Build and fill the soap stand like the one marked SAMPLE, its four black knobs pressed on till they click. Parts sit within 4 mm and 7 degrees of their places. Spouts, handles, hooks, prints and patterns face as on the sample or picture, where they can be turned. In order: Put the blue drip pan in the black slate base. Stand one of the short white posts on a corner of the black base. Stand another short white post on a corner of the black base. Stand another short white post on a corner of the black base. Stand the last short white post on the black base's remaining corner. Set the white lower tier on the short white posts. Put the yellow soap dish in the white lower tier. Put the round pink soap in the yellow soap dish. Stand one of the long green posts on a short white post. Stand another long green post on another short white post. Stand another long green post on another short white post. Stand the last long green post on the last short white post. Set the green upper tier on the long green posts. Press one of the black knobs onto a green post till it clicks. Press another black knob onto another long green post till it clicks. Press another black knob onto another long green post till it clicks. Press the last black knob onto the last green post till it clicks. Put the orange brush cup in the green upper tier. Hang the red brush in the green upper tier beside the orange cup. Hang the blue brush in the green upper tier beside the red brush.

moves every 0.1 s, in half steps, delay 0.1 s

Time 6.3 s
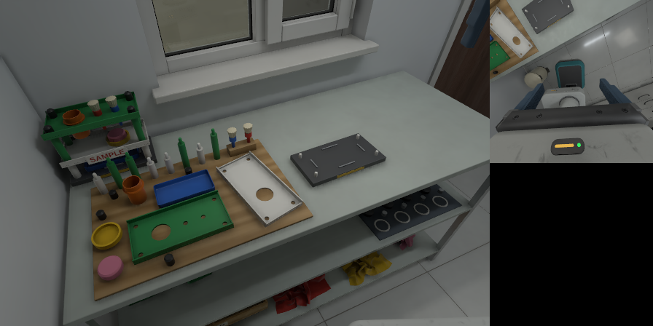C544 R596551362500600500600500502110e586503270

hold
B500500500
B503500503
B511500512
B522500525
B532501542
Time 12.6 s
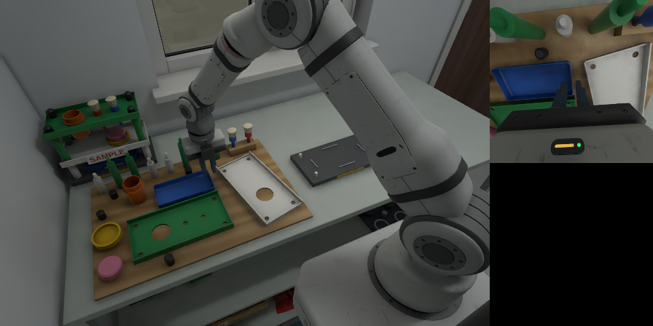C544 R465660405500600499593500538016e518535363

R500540498
R500522500
hold
R500500500
hold
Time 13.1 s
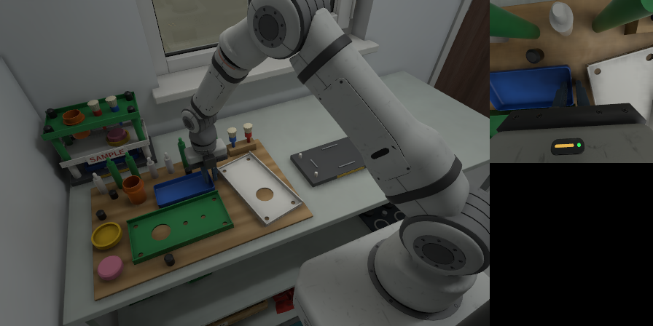C544 R465667405500600500592500538016e515539366

R500500500500500500484
hold
hold
hold
hold
hold
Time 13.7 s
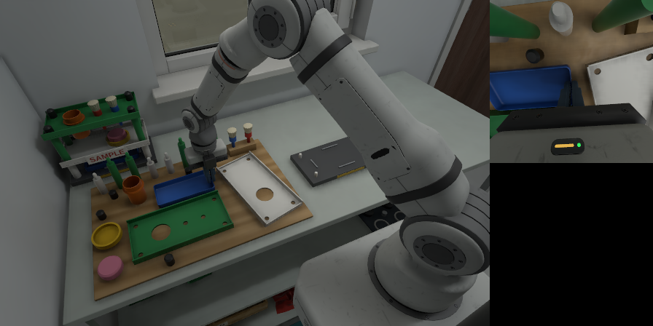C544 R465667405500600500592500538003e515540366

R500498500
R500490500
R502476500
R516454501
R534438506
R567438514
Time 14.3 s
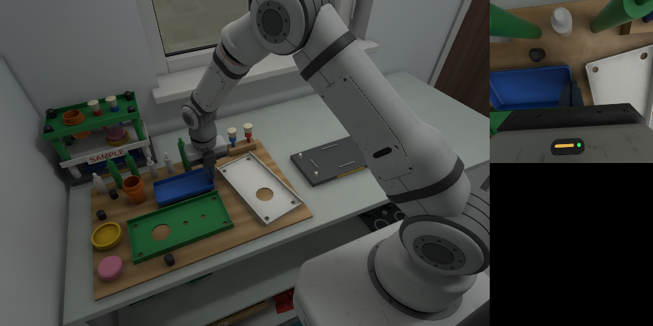C544 R466664405500600500592500538002e517537365

R593448521
R611466524
R615478524
R617488524
R618492526
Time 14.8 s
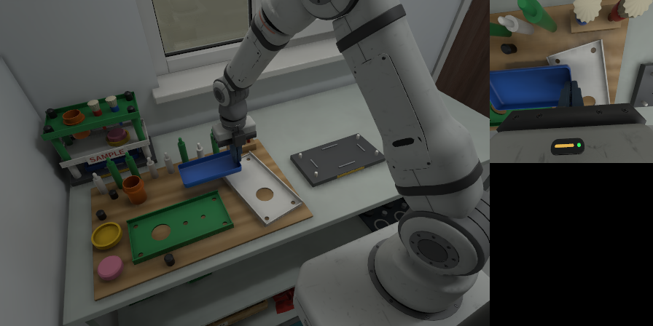C544 R489651410499600500592501538002e533525363

R618496526
R618500526
R616500526
R618500526
R618498526
